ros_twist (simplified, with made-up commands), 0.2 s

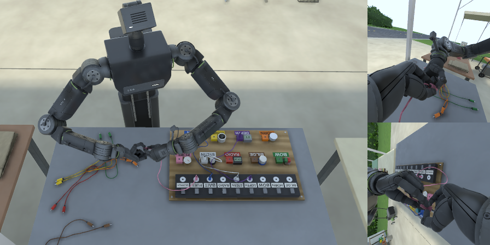R 374 -59 216, -40 91 -3, 55 22 -80, 3, tips 14 27 90, 15 48 91, 5 38 53, -9 36 47, -18 35 42. L 390 -60 228, -68 -45 -58, -51 86 -7, 1, tips 12 -28 105, 15 -48 106, 6 -37 54, -8 -34 48, -18 -35 43. Base. Camera 1162 -169 1436, -57 21 -79, 31 95 3

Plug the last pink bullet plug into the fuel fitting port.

right_twist: {linear: {x: 0.000, y: 0.000, z: 0.000}, angular: {x: 0.00, y: 0.00, z: 0.00}}
right_gripper: {position: 0.005}
right_thumb: {thumb_x: 0.000, thumb_y: -0.015, thumb_z: 0.005}
right_index: {index_x: 0.000, index_y: 0.015, index_z: 0.005}
right_middle: {middle_x: 0.000, middle_y: 0.000, middle_z: 0.000}
right_ring: {ring_x: 0.000, ring_y: 0.000, ring_z: 0.000}
right_little: {little_x: 0.000, little_y: 0.000, little_z: 0.000}
left_twist: {linear: {x: 0.000, y: 0.000, z: 0.000}, angular: {x: 0.00, y: 0.00, z: 0.00}}
left_gripper: {position: 0.000}
left_thumb: {thumb_x: 0.000, thumb_y: 0.000, thumb_z: 0.000}
left_index: {index_x: 0.000, index_y: 0.000, index_z: 0.000}
left_middle: {middle_x: 0.000, middle_y: 0.000, middle_z: 0.000}
left_ring: {ring_x: 0.000, ring_y: 0.000, ring_z: 0.000}
left_little: {little_x: 0.000, little_y: 0.000, little_z: 0.000}
cmd_vel: {linear: {x: 0.000, y: 0.000}, angular: {z: 0.00}}
